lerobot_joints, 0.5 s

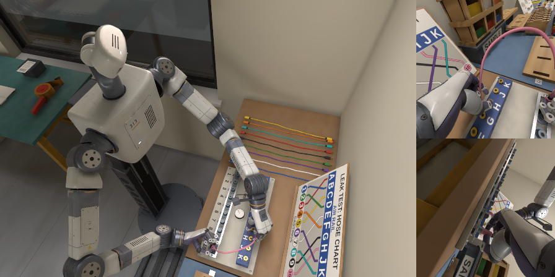R joints 37 54 -99 103 109 49 -129, 500 -212 36, 94 -24 -26, 25 97 1, 0, tips 16 38 103, 18 59 109, 6 46 62, -10 43 56, -22 42 51. L joints 46 3 -51 64 50 -54 14, 610 -108 87, -20 -32 -93, -84 54 0, 5, tips 15 -32 124, 16 -62 125, 6 -43 74, -10 -41 66, -21 -39 59. Torso joints 852. Base. Camera 684 -433 1203, -32 49 -81, 89 45 -8
{"right_j1.pos": 37.2, "right_j2.pos": 54.5, "right_j3.pos": -98.7, "right_j4.pos": 102.7, "right_j5.pos": 108.8, "right_j6.pos": 48.7, "right_j7.pos": -129.3, "right_grip.pos": 0, "right_thumb_x.pos": 16.4, "right_thumb_y.pos": 37.8, "right_thumb_z.pos": 103.0, "right_index_x.pos": 18.3, "right_index_y.pos": 59.0, "right_index_z.pos": 108.5, "right_middle_x.pos": 6.3, "right_middle_y.pos": 45.5, "right_middle_z.pos": 62.1, "right_ring_x.pos": -10.4, "right_ring_y.pos": 43.0, "right_ring_z.pos": 55.6, "right_little_x.pos": -22.0, "right_little_y.pos": 41.6, "right_little_z.pos": 50.7, "left_j1.pos": 46.2, "left_j2.pos": 3.4, "left_j3.pos": -51.2, "left_j4.pos": 64.1, "left_j5.pos": 49.6, "left_j6.pos": -54.1, "left_j7.pos": 13.6, "left_grip.pos": 6, "left_thumb_x.pos": 15.2, "left_thumb_y.pos": -32.5, "left_thumb_z.pos": 124.5, "left_index_x.pos": 15.8, "left_index_y.pos": -62.1, "left_index_z.pos": 125.3, "left_middle_x.pos": 6.5, "left_middle_y.pos": -43.5, "left_middle_z.pos": 74.2, "left_ring_x.pos": -9.7, "left_ring_y.pos": -40.7, "left_ring_z.pos": 65.7, "left_little_x.pos": -21.4, "left_little_y.pos": -39.2, "left_little_z.pos": 59.5, "t1.pos": 851.6, "forward.pos": 0.0, "left.pos": 0.0, "turn_left.pos": 0.0}

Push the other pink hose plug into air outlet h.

{"right_j1.pos": 37.3, "right_j2.pos": 54.7, "right_j3.pos": -98.7, "right_j4.pos": 103.0, "right_j5.pos": 109.0, "right_j6.pos": 48.6, "right_j7.pos": -129.4, "right_grip.pos": 0, "right_thumb_x.pos": 20.3, "right_thumb_y.pos": 59.4, "right_thumb_z.pos": 88.7, "right_index_x.pos": 24.6, "right_index_y.pos": 33.0, "right_index_z.pos": 87.8, "right_middle_x.pos": 6.3, "right_middle_y.pos": 45.4, "right_middle_z.pos": 61.3, "right_ring_x.pos": -10.5, "right_ring_y.pos": 43.0, "right_ring_z.pos": 55.5, "right_little_x.pos": -22.4, "right_little_y.pos": 42.5, "right_little_z.pos": 50.7, "left_j1.pos": 46.1, "left_j2.pos": 3.4, "left_j3.pos": -51.2, "left_j4.pos": 64.3, "left_j5.pos": 49.6, "left_j6.pos": -54.1, "left_j7.pos": 13.7, "left_grip.pos": 0, "left_thumb_x.pos": 15.3, "left_thumb_y.pos": -41.5, "left_thumb_z.pos": 124.5, "left_index_x.pos": 16.9, "left_index_y.pos": -53.6, "left_index_z.pos": 125.4, "left_middle_x.pos": 6.3, "left_middle_y.pos": -43.6, "left_middle_z.pos": 73.5, "left_ring_x.pos": -9.8, "left_ring_y.pos": -40.8, "left_ring_z.pos": 65.2, "left_little_x.pos": -21.3, "left_little_y.pos": -39.2, "left_little_z.pos": 59.3, "t1.pos": 851.9, "forward.pos": 0.0, "left.pos": 0.0, "turn_left.pos": 0.0}
